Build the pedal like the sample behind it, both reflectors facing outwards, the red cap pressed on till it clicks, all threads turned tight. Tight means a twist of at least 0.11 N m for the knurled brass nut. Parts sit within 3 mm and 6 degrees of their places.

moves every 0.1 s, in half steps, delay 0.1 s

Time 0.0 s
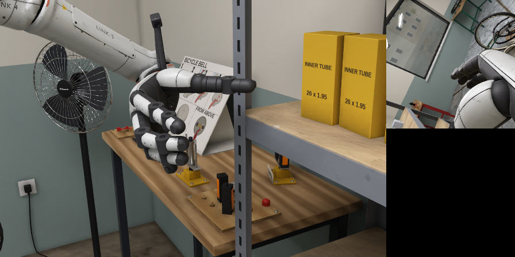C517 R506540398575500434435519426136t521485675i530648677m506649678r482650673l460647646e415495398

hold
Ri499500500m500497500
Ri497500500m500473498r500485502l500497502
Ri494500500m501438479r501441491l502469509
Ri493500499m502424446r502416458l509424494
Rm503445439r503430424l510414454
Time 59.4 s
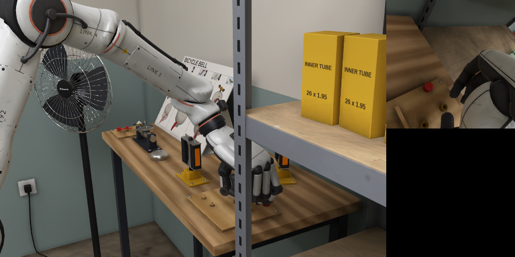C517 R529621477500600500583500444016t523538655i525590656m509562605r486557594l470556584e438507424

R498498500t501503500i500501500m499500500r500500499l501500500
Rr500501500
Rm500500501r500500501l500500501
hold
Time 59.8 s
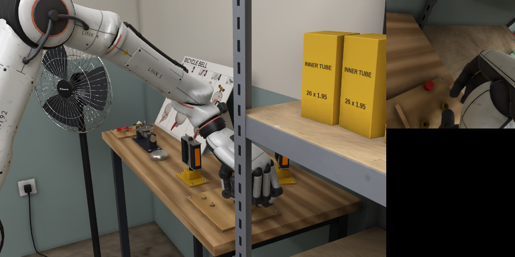C517 R529622477500600500583500444013t525542655i525591657m509562605r486557594l470556585e438507424

R500500498
hold
R500502498
R499506498
R498508500
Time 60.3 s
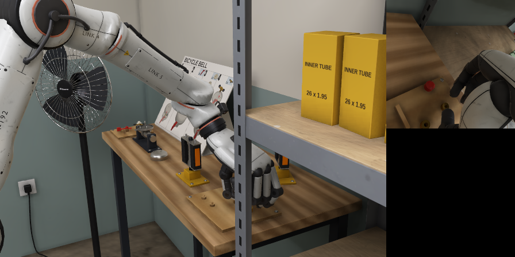C517 R530622477500600500583500444013t525542655i525591657m509562605r486557594l469556585e438507425

R498508500
R500508500
R500510498
R500510498
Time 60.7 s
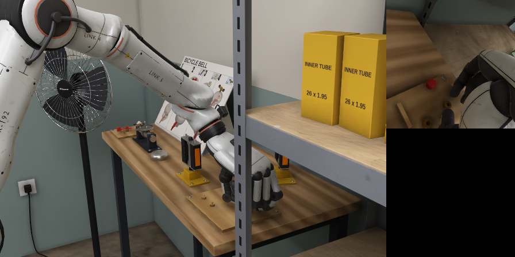C517 R529624478500600500583500444013t525542655i525591657m509562605r486557594l469556585e439508425

R499508498
R499506498
R498504500
R498498500
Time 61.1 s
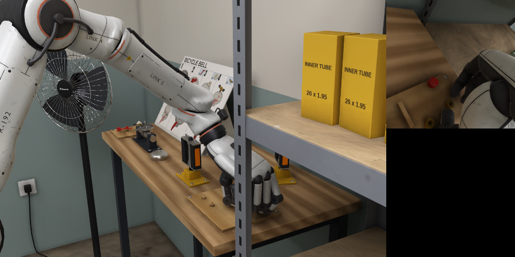C517 R530626478500600500583500444013t525542655i525591656m509562605r486557594l469556585e440508426

hold
hold
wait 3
Rt500504500i500496500
Rt500505500i500495500
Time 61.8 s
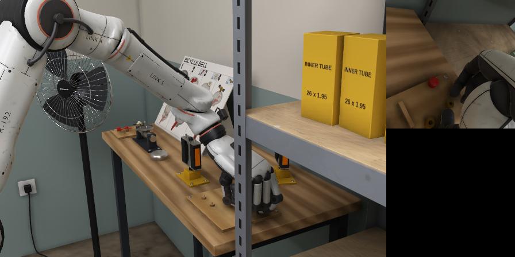C517 R530626478500600500583500444013t525542655i525591656m509562605r486557594l469556585e440508426

hold
Rt500503500i501495500
Ri501495500
Rt500502500i501495500
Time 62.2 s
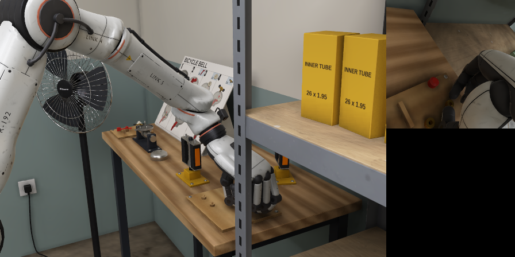C517 R530626478500600500583500444005t525547655i525586657m509562605r486557594l469556585e440508426

Rt500503500i500495500
Rt500504500i500495500
Rt500499500i499500500
Rt500501499i500498499m500500499r500500499l501500499
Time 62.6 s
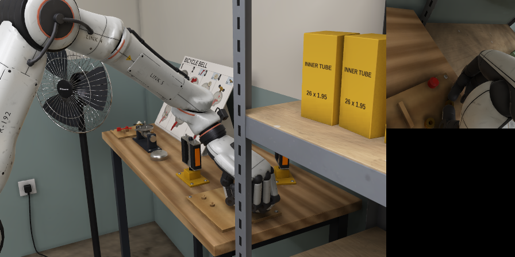C517 R530626478500600500583500444001t525549655i526581657m509562605r486557594l469556585e440508426

Rt500503498i501497498m500499495r500500496l501500496
hold
Rt500504498i500496498m500500495r500500496l501501496
Rm500500495r500500496l501501496
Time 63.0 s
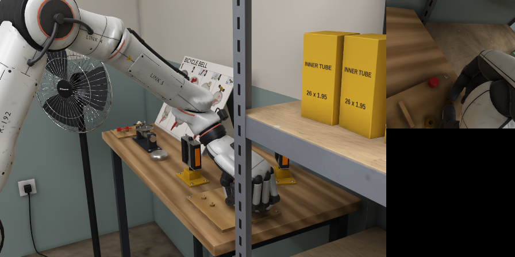C517 R529626478500600500583500444000t524550654i526581656m509561601r486557590l470556581e440508426

Ri500497499r500500496
Rm500500496r500501496l500501497
Rm500500496r500501496l500501497
R498494500500498500500
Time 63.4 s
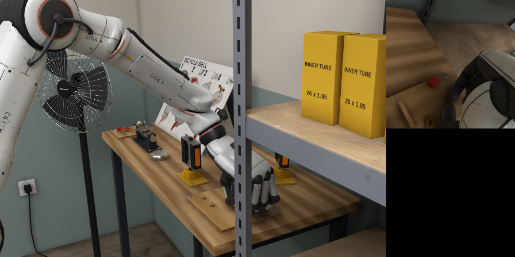C517 R529626478500600500583500444000t524550654i526581656m509561595r486557585l470557577e440508426

R498488501m500501497r499501497l500501498
R492476508500494500500
R485464521500486500500
R477456536500478500500i501496498m500501499r500502499
